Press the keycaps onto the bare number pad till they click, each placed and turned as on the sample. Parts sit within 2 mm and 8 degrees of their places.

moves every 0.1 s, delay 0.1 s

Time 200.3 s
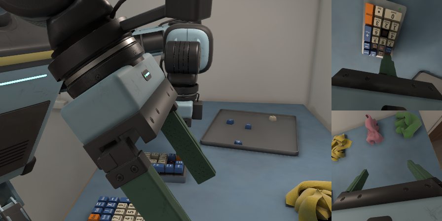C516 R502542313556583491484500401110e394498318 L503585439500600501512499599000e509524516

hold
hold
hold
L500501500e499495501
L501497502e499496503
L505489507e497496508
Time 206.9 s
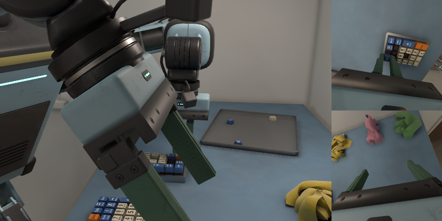C516 R502542313556583491484500401110e394498318 L503582435500600501401500513018e509520513

hold
L500500500
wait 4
L500502501
L500503501
L500505500
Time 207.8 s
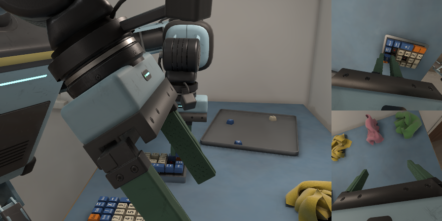C516 R502542313556583491484500401110e394498318 L502583434501600501401501512018e510521511

L500506500
L500507500
L500506500
L500505500
L500503500
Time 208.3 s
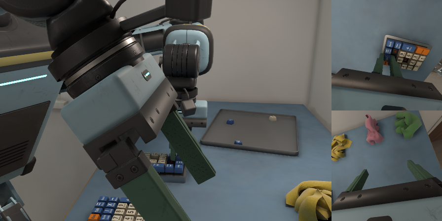C516 R502542313556583491484500401110e394498318 L502586434501600501401500512018e510522511

L500502500
hold
hold
L500501500500500500514
L500501500500500500505
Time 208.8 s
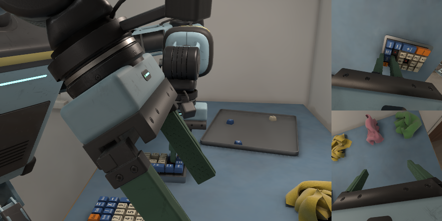C516 R502542313556583491484500401110e394498318 L502587434501600500401500512018e510523511

hold
L500497500
L500494500
L500493500
L500493500
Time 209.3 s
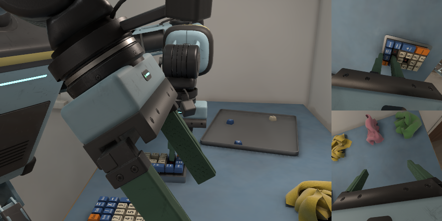C516 R502542313556583491484500401110e394498318 L502585434501600500401500512023e510522511

L500495500
hold
hold
L500500500500500500477
hold
hold
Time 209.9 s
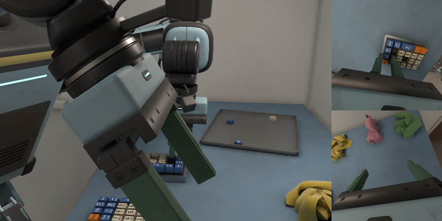C516 R502542313556583491484500401110e394498318 L502584434501600500401501512023e510521511

hold
hold
hold
L500502500
L500504500
L500505500
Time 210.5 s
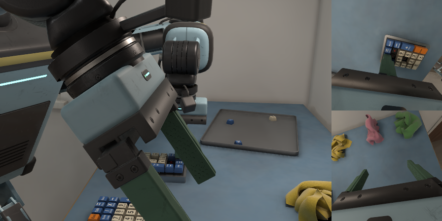C516 R502542313556583491484500401110e394498318 L502584434501600500401501512000e510522511

L500504500
L500504500
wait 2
L500501500
L501497501
L505490505500499500500e497492506
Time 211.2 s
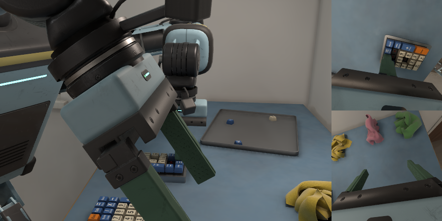C516 R502542313556583491484500401110e394498318 L502585434501600500401501512000e510522511

L511483510500498500525
L520484518500497500500
L529488526500497500500
L536495533500496500500
L541500538500495500500
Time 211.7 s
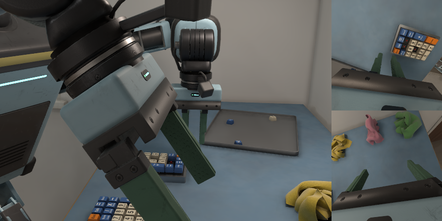C516 R502542313556583491484500401110e394498318 L512578443501600500400501507025e507520519

L544505540500494500500e489509529
L544508540500494500500e489507525
L540511537500495499500e491509520
L536513533500495499500e493509515
L528512526500496499500e496505508
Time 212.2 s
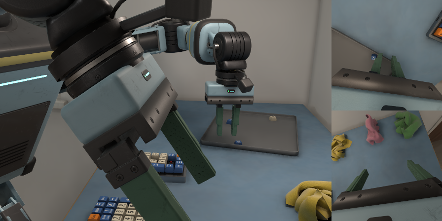C516 R502542313556583491484500401110e394498318 L535582464501600500400501497025e502525534

L520511518501497500500
L511507510
L505505504
hold
hold
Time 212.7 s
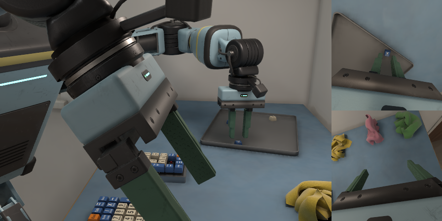C516 R502542313556583491484500401110e394498318 L543586471500600501400500493025e500527537

hold
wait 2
L500501500
L500503500
L499505499
L499507499
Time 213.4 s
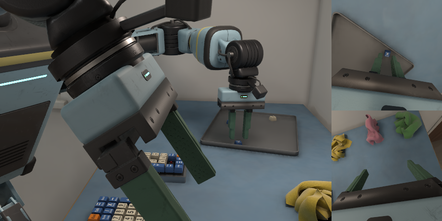C516 R502542313556583491484500401110e394498318 L542587471501600501400501493025e500528537

L500508500
L500508500
L500506500
L500504500
hold
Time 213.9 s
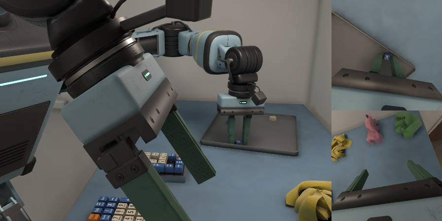C516 R502542313556583491484500401110e394498318 L542590471500600501400500493025e501529536

hold
L500500500499499500489
hold
L500500500500500500500
L500500500500500500494
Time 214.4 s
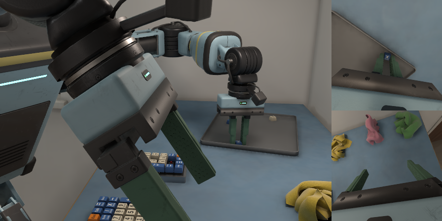C516 R502542313556583491484500401110e394498318 L542591471500600500400500493017e501529537

hold
hold
L500496500
L500490500
L498481498500499500500
L495475496500497500500
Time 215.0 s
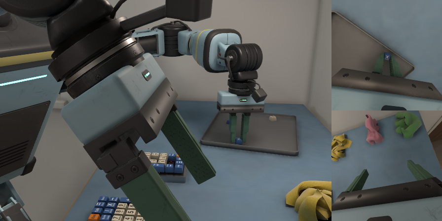C516 R502542313556583491484500401110e394498318 L542588471501600500400501492017e500529537

L488475490501490500500
L480480483501483500500
L470488474500475500500
L463495467500469501500e506491487
L459499463500465501500e509489479
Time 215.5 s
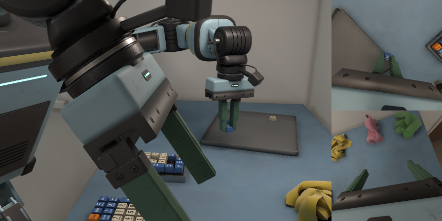C516 R502542313556583491484500401110e394498318 L532578462501600500407501462017e501525535

L457501462500463501500e510489475
L457502462500463500500e510489474
L457504462500463500500
L459506464500464500500
L462507467500466500500
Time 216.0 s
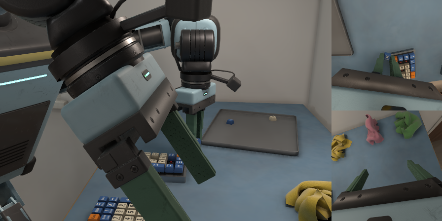C516 R502542313556583491484500401110e394498318 L511579443501600501445501416017e507519521

L469507473499473500500
L477506480499480501500e503494477
L487504488500488501500
L494502495500494500500
hold
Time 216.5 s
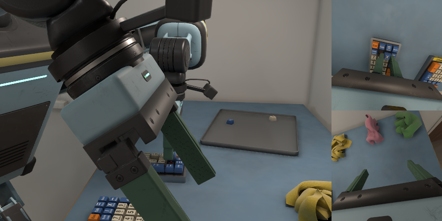C516 R502542313556583491484500401110e394498318 L496582430501600501487501401017e510516506

L500501500
hold
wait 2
L500501500
L500502500
L501504500
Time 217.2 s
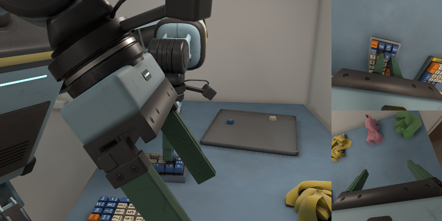C516 R502542313556583491484500401110e394498318 L496582430501600500488500401017e510516505

L501506500
L500505500
L500503500
L500502500
hold
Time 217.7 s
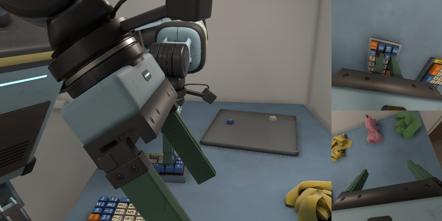C516 R502542313556583491484500401110e394498318 L496585430501600500488501401017e510517505

hold
L500500500500500500515
L500500500500500500505
hold
L500499500
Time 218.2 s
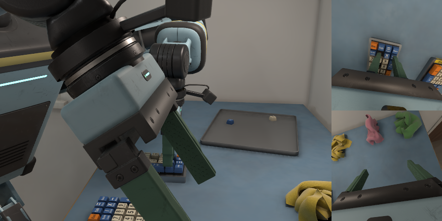C516 R502542313556583491484500401110e394498318 L496585430501600500488500401025e510518505

L501496500
L502496500
L503498500
L503500500
hold
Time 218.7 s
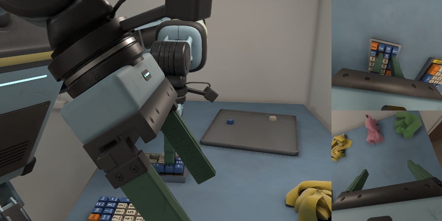C516 R502542313556583491484500401110e394498318 L497584430501600500488500401022e510517505

hold
L500500500500500500478
hold
hold
hold
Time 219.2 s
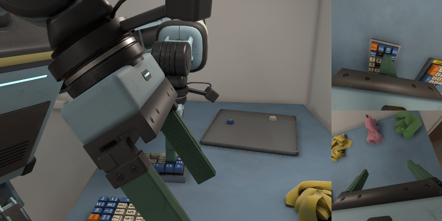C516 R502542313556583491484500401110e394498318 L497584430501600500488500401000e510517506

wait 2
L500502500
L500503500
L500505500
L500505500
L500504500
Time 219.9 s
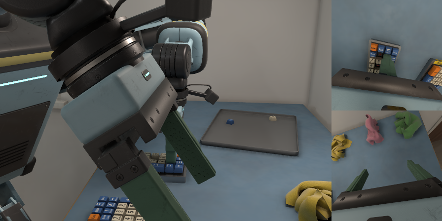C516 R502542313556583491484500401110e394498318 L497585430501600500488500401000e510518505

L500504500
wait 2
L500501500
L501497501
L505489506
L512482513500499500525
L520484523500497500500
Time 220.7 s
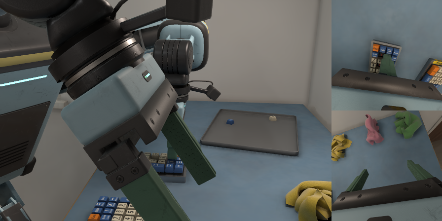C516 R502542313556583491484500401110e394498318 L499582431501600500488501401000e510517507

L528489532500496500500e491500537
L535494539500496500500
L539498544500496500500
L541500546500496500500
L542501546500495500500
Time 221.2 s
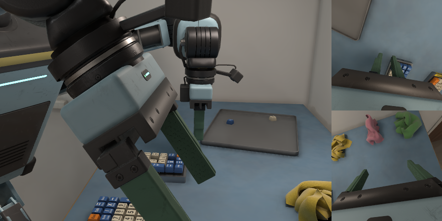C516 R502542313556583491484500401110e394498318 L516578451501600500496500400025e505520526

L541500546500495500500e485507529
L541500546501495500500
L541500546501495500500
L542501546500495500500
L542500546500496499500
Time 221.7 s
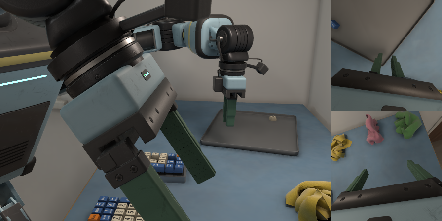C516 R502542313556583491484500401110e394498318 L538578476500600501505501400025e497525541

L542500546501496499500
L542501546501495499500
L542502546500495499500e500498499
L542504546500495499500
L542507545500495499500
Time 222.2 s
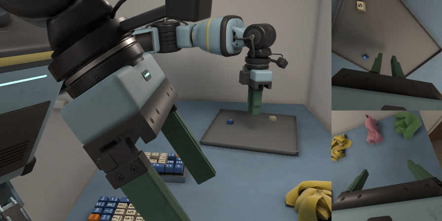C516 R502542313556583491484500401110e394498318 L561578502500600500514500401025e495527544

L539511542501496500500
L536513538501496499500
L529512530
L521511522501498499500
L513508511
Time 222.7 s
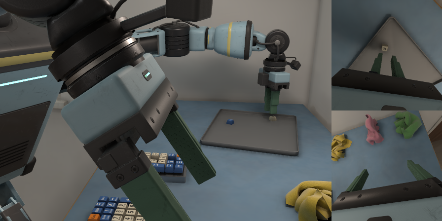C516 R502542313556583491484500401110e394498318 L578584523499600501520501402025e501528535

L507505503500499499500
hold
hold
L500500500
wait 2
L500501500
L500502501500499500500
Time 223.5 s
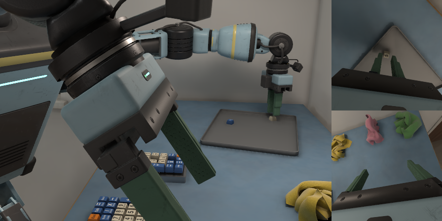C516 R502542313556583491484500401110e394498318 L581586525500600501521501402025e504530532

L500505501500498500500
L500507500500498500500
L500508500
L500508500
L500506500
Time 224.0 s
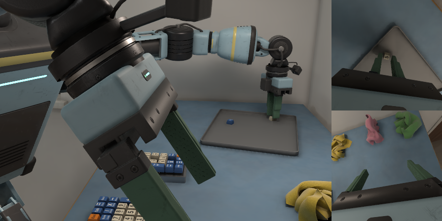C516 R502542313556583491484500401110e394498318 L581589525500600501524501403025e504531532

L500504500
hold
hold
L500499500500500500489
hold
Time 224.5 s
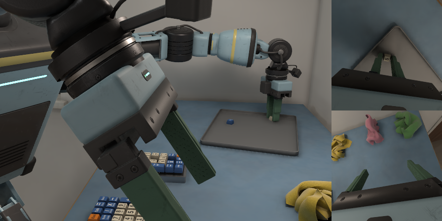C516 R502542313556583491484500401110e394498318 L581591525500600501523501403025e504532532

L500500500
L500500500500500500494
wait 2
L500495500
L500489499
L497480497500501500500
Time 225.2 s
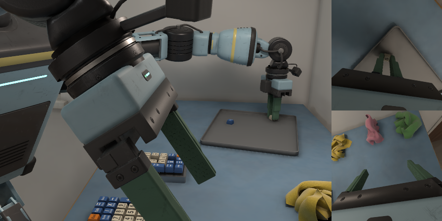C516 R502542313556583491484500401110e394498318 L581589525500600501524501403018e504531532

L493473493500504500500
L484475486500509500500
L476482477500514501500e486491520
L467491469500519501500
L461497463500523501500
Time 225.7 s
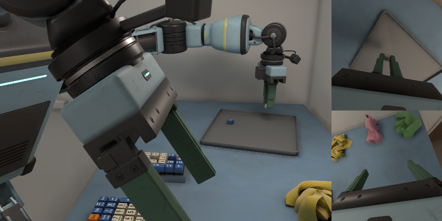C516 R502542313556583491484500401110e394498318 L573578517501600501508501400017e499527538

L456500459500526500500
L453500456499528500500
L452500454499528501500
L452501454500528502500e498499502
L452501454500529501500e501496498
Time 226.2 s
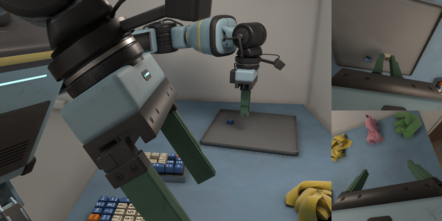C516 R502542313556583491484500401110e394498318 L549577494501600501460502409017e493529547

L452500454500529501500e504493494
L451500454500529501500
L452500454500528501500
L452501454499528501500
L452501454499529501500
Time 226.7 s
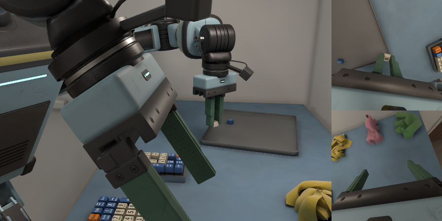C516 R502542313556583491484500401110e394498318 L524577470501600501419502442017e496525543

L452502454500529501500e518486466
L452504454500528501500e519485459
L454506456500527501500e518487456
L457507458500526501500e517491454
L465508466499521501500e512495458
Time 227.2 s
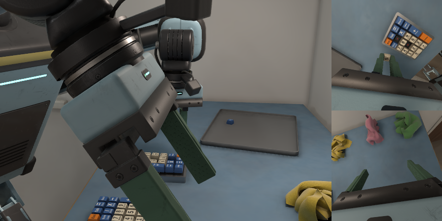C516 R502542313556583491484500401110e394498318 L498579446501600501400501490017e505519525

L473507474499516500500e508496467
L483506484500510500500
L492503492
L498502498499501501500
hold
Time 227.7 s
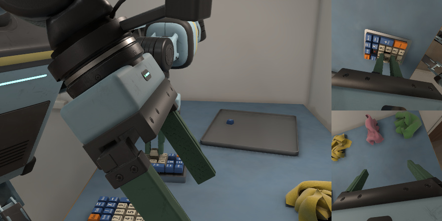C516 R502542313556583491484500401110e394498318 L488582435501600501401501511017e509517509

hold
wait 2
L500501500
L500502500
L500504500501500500500
L500506500
